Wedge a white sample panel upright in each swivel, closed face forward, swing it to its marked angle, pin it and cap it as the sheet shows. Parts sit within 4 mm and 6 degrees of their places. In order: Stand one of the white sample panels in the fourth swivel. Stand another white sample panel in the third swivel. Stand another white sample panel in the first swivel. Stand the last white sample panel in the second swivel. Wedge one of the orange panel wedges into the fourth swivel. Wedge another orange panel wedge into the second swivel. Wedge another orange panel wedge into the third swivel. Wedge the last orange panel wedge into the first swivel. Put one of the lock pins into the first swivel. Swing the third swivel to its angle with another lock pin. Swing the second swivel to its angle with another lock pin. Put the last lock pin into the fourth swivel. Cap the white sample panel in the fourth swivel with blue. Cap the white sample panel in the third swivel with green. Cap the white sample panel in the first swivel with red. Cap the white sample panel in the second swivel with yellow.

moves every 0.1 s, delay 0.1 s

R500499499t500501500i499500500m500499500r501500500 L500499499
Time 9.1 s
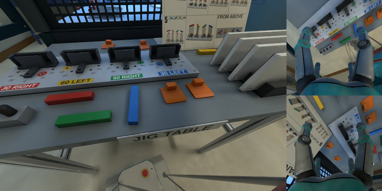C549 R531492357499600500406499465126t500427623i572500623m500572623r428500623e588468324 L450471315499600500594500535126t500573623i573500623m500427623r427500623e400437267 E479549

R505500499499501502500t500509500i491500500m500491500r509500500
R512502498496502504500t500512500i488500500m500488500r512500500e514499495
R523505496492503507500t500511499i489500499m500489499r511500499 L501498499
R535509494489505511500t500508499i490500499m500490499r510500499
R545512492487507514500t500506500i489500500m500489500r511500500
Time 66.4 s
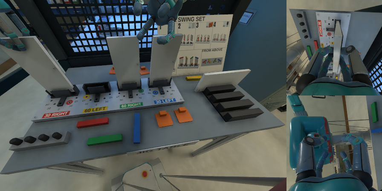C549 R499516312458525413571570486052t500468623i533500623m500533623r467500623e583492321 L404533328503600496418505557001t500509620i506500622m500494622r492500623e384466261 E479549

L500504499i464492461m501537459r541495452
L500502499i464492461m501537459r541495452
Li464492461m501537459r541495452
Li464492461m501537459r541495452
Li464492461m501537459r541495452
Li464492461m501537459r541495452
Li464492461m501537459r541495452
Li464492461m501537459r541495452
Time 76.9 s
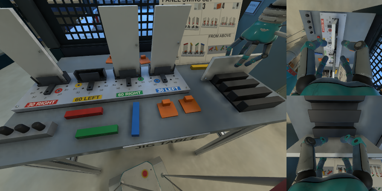C549 R590551340500600500419500559046t500471623i529500623m500529623r471500623e631465289 L403489330503600496418505557052t500532623i533500623m500467623r467500623e388446262 E479549

Rt500504500i496500500r504500500 Lt500497500i495500499m500505499r505500499
Rt500504500i496500500m500496500r504500500 Lt500502501i503500501m500497501r497500501
Rt500504500i496500500m500496500r504500500 Li506500502
Rt500504500i496500500r504500500 Lr495500501
Rt500504500i496500500m500496500r504500500
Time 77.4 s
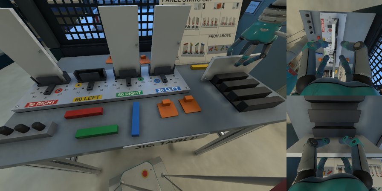C549 R590551340500600500419500559032t500478623i522500623m500523623r477500623e631465289 L403489330503600496418505557049t500531623i531500623m500469623r469500623e388446262 E479549

Rt500504500i496500500m500496500r504500500
Rt500504500i495500500m500496500r504500500
Rt500504500i495500500m500496500r505500500
Rt500504500i495500500m500496500r505500500
Rt500504500i495500500m500496500r505500500
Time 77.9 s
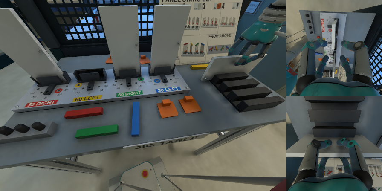C549 R590551340500600500419500559020t500484623i516500623m500518623r483500623e631465289 L403489330503600496418505557050t500532623i532500623m500469623r468500623e388446262 E479549

Rt500504500i495500500m500496500r505500500
Rt500504500i495500500m500496500r505500500
Rt500504500i495500500m500496500r505500500
Rt500504500i495500500m500495500r505500500
Rt500505500i494500500m500495500r506500500
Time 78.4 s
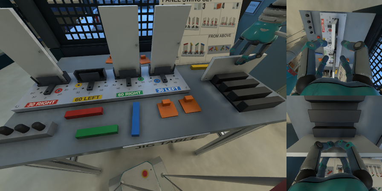C549 R590551340500600500419500559010t500490623i510500624m500513623r489500624e631465289 L403489330503600496418505557050t500532623i532500623m500469623r468500623e388446262 E479549

Rt500499500i499500499m500495500r500500499
Rt500505497i490500495m500492496r510500495
Rt500518488i474500481m500476483r526500481
Rt500527478i463500465m500465467r537500466
Rt500529476i461500459m500464463r538500461
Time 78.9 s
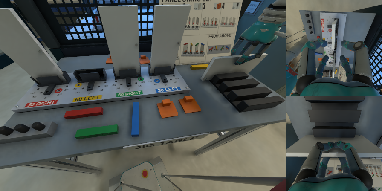C549 R590551340500600500419500559002t500493622i507500623m500508622r493500622e631465289 L403489330503600496418505557050t500532623i532500623m500469623r468500623e388446262 E479549

R500494499 L503497498500503501500
R500487499t500527477 L509495496501507501500
R501476499 L518492491501514501500
R501464498 L528488486502522502500
R497461497497506499500 L536485483503528503500
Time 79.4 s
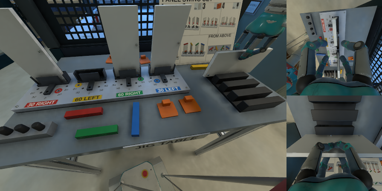C549 R590542340500600500419500559001t500493622i507500623m500508622r493500622e632460287 L410487327500600497431503572050t500532623i532500623m500469623r468500623e387444260 E479549

R492467495492518497500 L540484481504532503500
R483475491487526496500 L541484479505533504500
R472480486484528496500 L541484478506533504500
R464482481482528495500 L541484477507533504500
R460483478482528494500 L540484476507533504500
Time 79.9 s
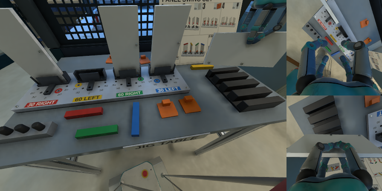C549 R579529334502597476452522585001t500493622i507500623m500508622r493500622e627464295 L432479316494599509486490598050t500532623i532500623m500469623r468500623e387439258 E479549

R457483477481527493500e480514526 L540484475508533504500
R455484477481526492500 L540485475509532503500
R453484478481525491500 L539486475509532503500
R453483479481523490500 L538486474510532504500
R453482482482523489500 L538487474511532504500
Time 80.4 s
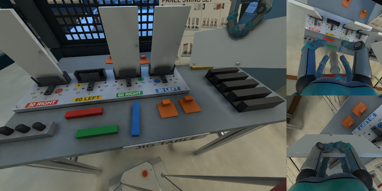C549 R554521321496582444500556583001t500493622i507500623m500508622r493500622e614472309 L454471303498596529546475585050t500532623i532500623m500469623r468500623e390433258 E479549

R451482486484523489500 L538489474511531503500
R450482490485523489500 L539492477511531503500
R449482493486522489500 L539497482511530503500
R450482496487521489500 L534502487509525503500
R449482497488521489500 L526504493507518502500
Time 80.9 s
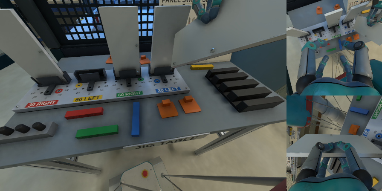C549 R529512316486567427539572558001t500493622i507500623m500508622r493500622e601476318 L472469294511589544582467546050t500532623i532500623m500469623r468500623e395431260 E479549

R449481499488521489500 L518504497505512501500
R449481500489521489500e470496511 L511503498502507500500
R451482501489520490500e470494510 L506501499501503500500
R453482501490518490500
R460484501491515491500
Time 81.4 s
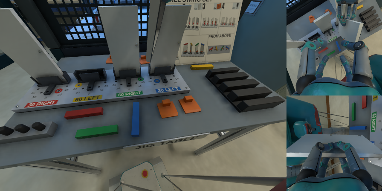C549 R499501317468554422570569518001t500493622i507500623m500508622r493500622e580474326 L480470293517586547589466530050t500532623i532500623m500469623r468500623e399433263 E479549

R471488501493512494500r537499462
R482492501496508496500
R490494500498505498500
R495496499
hold
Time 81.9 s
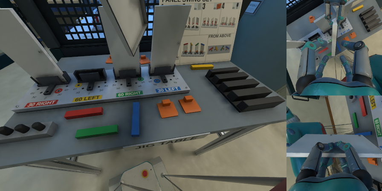C549 R489498318461550423577564503001t500493622i507500623m500508622r493500622e574473327 L480470293517586547589466530050t500532623i532500623m500469623r468500623e399433263 E479549

hold
hold
hold
hold
L500503504500502500500t500497499i496500499m500504499r504500499
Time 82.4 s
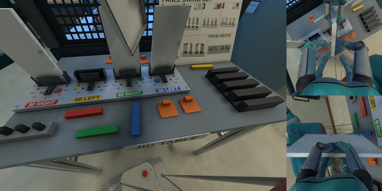C549 R489498318461550423577564503001t500493622i507500623m500508622r493500622e574473327 L480470293517586547589466530050t500532623i532500623m500469623r468500623e399433263 E479549

Ri461499459m501464463r537499463 L500508510501504501500t500491497i488500496m500513496r512500496
L501514513501504501500t500497499i495500499m500505499r505500499
L503517512500503501500t500492498i488500497m500512496r512500497
L503517510t500504502i506500502m500494502r495500502
L502514509r493500502
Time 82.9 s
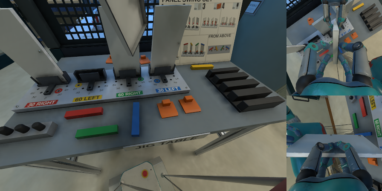C549 R489498318461550423577564503001t500493622i507500623m500508622r493500622e574473327 L480478299518587546591467525032t500524621i522500621m500479621r478500621e399438266 E479549

L500510506r491500503
L499505503r496500501
hold
hold
Rt501526478i461499458m501464463r537499463
hold
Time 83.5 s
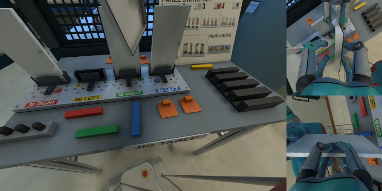C549 R489498318461550423577564503001t500493622i507500623m500508622r493500622e574473327 L480481301518587547591467525046t500530623i530500623m500471623r470500623e399441267 E479549

hold
Lt500495500i496500500m500505500r505500500
hold
Lt500495500i496500500m500505500r505500500
Rt501526478i461499458m501464463r537499464 Lt500495500i496500500m500505500r505500500
Lt500495500i496500500m500505500r505500500
Lt500495500i496500500m500505500r505500500
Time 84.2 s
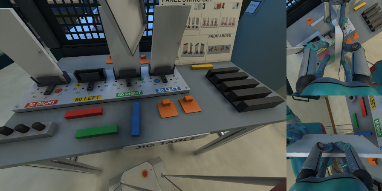C549 R489498318461550423577564503001t500493622i507500623m500508622r493500622e574473327 L480481301518587547591467525032t500523623i525500623m500477623r476500623e399441267 E479549

Rt501526478i461499458m501464463r537499464 Lt500495500i496500500m500505500r505500500
Rt501526478i461499458m501464463r537499464 Lt500495500i496500500m500505500r505500500
Rt501526478i461499458m501464463r537499464 Lt500500499i496500500m500505500r505500500
Rt501526478i461499458m501464463r537499464 Lt500501500i496500500m500505500r506500500
Rt501526478i461499458m501464463r537499464 Li495500500m500505500r506500500
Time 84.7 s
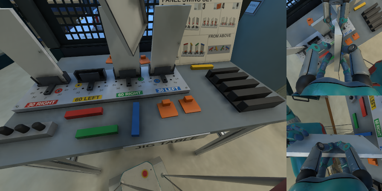C549 R489498318461550423577564503001t500493622i507500623m500508622r493500622e574473327 L480481301518587547591467525021t500517623i520500623m500483623r483500623e399441267 E479549

Rt501526478i461499458m501464463r537499464 Li495500500m500506500r506500500
Rt501526478i461499458m501464463r537499464 Li495500500m500506500r506500500
Rt501526478i461499458m501464463r537499464 Li495500500m500506500r501500499
Rt501526478i461499457m501464462r537499464 Li495500500m500506500
Rt501526478i461499457m501464462r537499464 Li495500500m500506499
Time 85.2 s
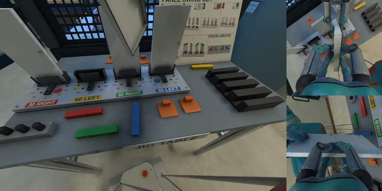C549 R489498318461550423577564503001t500493622i507500623m500508622r493500622e574473327 L480481301518587546591467525014t500519624i513500623m500491624r488500624e399441267 E479549

Rt501526478i461499457m501464462r537499464 Li495500500m500502499
Rt501526478i461499457m501464462r537498464 Li495500500
Rt501526478i461499457m501464462r537498464 Li494500500
Rt501526478i461499457m502464462r537498464 Lt500498499i497500498m500504498r503500499
Rt501526478i461499457m502464462r537498464 Lt500488495i484500490m500517490r516500492
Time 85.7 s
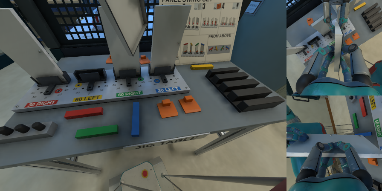C549 R489498318461550423577564503001t500493622i507500623m500508622r493500622e574473327 L480481301518587547591467525013t500519624i508500624m500492624r487500624e399441267 E479549

Rt501526478i461499457m502464462r537498464 Lt500483491i478500483m500525483r523500485
Rt501526478i461499457m502464462r536498464 Li477500483m500525482r524500484
Rt501526478i461499457m502464462r536498464 Lt500488493i474500479m500529477r526500481
Rt501526478i461499457m502464462r536498464 Lt500486491i470500474m500533471r529500476
Rt501526478i461499457m502464462r536498464 Lt500487492
Rt501526478i461499457m502464462r536498464
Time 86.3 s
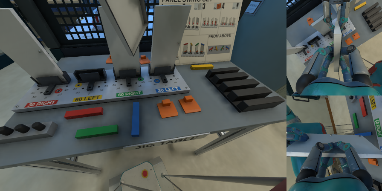C549 R489498318461550423577564503001t500493622i507500623m500508622r493500622e574473327 L480482301518587546591468525002t500510620i506500622m500495623r491500622e399441267 E479549

Rt501526478i461499457m502464463r536498465 Lr529499476
Rt501526478i461499457m502464463r536498465
Rt501526478i461499457m502464462r536498465 L501497499
Rt501526478i461499457m502464462r536498465 Lt500488493i470499474r529499477
Rt501526478i461499457m502464462r536498465 Li470499473m499533470r529499476
Rt501526478i461499457m502464462r536498465 Li470499473m499533470r529498476
Rt501526478i461499457m502464463r536498465 Li470499473m499533470r529498476
R500500499500500500500t501521485i467499470m502470474r530498476 Lt500489493i470498473m499533470r529498476
Rt500508496i487499492m501488493r512499494 Li470498473m499533470r529498476
Rt500499500i501500500m500501500r499500500 Li470498473m499533470r529498477
Rt500498500i502500500m500502500r498500500 Li470498473m499533470r529498477
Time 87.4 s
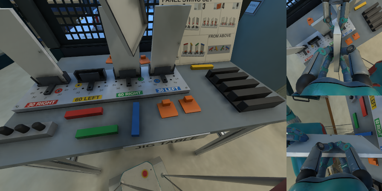C549 R489498318461550422577564502004t500492623i508500623m500509622r492500623e574473327 L480482301518587546591468525002t500510620i506500622m500495623r490500622e399440267 E479549

Rt500497499i503500499m500503499r497500499 Lt500486492i467498468m499536465r532498472
Rt500497499i504500499m500503499r497500499 Lt500484489i464498462m499538459r535498467
Rt500487500i515500500m500513500r487500500 Lt500489494i469498472m499533470r530497476
R500498498t500478501i522500501m500524501r476500500 Lt500491495i470497473m499532471r529497477
Rm500527500 Li469497472m499533471r529497477
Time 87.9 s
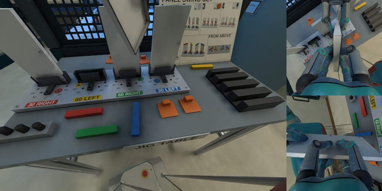C549 R489498318461550422577564503022t500482622i517500623m500517622r483500623e574473327 L480481301518587546591467525001t500509620i506500622m500495623r491500622e399440267 E479549

Rm500514500r487500500 Li469497472m499533470r529497476
Rt500497500m500503500r496500500 Li469497472m498533470r529497476
Rm500497501 Li469497472m498533470r529496477
R501498500 Li469497472m498533470r529496476
R505496502 Li469497472m498533470r529496476
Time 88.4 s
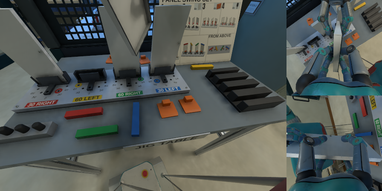C549 R489498318461550422577564503053t500467623i532500623m500534623r467500623e574473327 L480481301518587546591467525002t500510620i506500622m500495623r491500622e399441267 E479549

R509493506 Lt499491495i469497471m498533469r529496476
R512488513 Li469497471m498533469r529496476
R512485519501499502500 Lt499492495i469496471m498533469r529496476
R510487516507494508500 Li469496471m498533469r530496476
R508492510513488515500 Lt499492496i469496472m498533469r530496476
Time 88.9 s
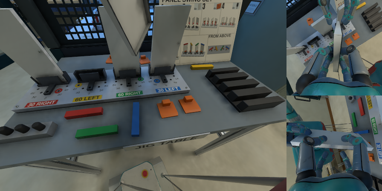C549 R494493324461550423575566505052t500467623i532500623m500533623r467500623e575471327 L480481301518587546591467525002t500510620i506500622m500495623r491500622e399441267 E479549

R508498503516483519500 L498499499498497499500i469496471m498533469r530496476
R510504498516480519500 L495501500494492499500i469496471m498533469r530496476
R511508494516477519500 L490505503490484498500t499492496i469496472m498533469r530496476
R512512492515475518500 L486507505486478497500t499493496i469496471m498534468r530496476
R513514491513474518500 L482508507484473497500t499493496i469496471m498534468r530495475
